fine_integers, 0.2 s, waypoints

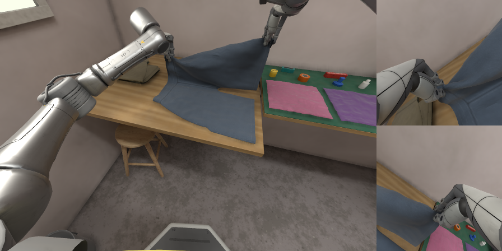R 765 -270 1038, 20 -5 -98, 95 -23 21, 0, tips 17 41 134, 26 54 136, 6 54 136, -11 51 132. L 860 129 927, 25 -6 -97, -94 23 -26, 0, tips 17 -39 135, 26 -56 136, 7 -57 137, -11 -52 132. Base. Head 3 48. Camera 136 3 1227, 67 3 -74, 5 -100 0
76496,-26996,103813,23326,18436,1914,0,1693,4081,13422,2558,5407,13572,599,5413,13592,-1105,5065,13171,85987,12872,92708,-18334,23301,-3020,42,1665,-3947,13485,2586,-5565,13620,743,-5653,13672,-1105,-5152,13202,0,0,0,493,8297

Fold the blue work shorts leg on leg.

76480,-27001,103841,23324,18439,1921,0,2287,8531,10902,1766,2749,12145,529,3976,12802,-1104,5080,13178,85986,12882,92721,-18336,23298,-3019,0,2359,-8616,10798,1784,-2741,12083,484,-3984,12741,-1104,-5094,13175,19,2,0,501,8297
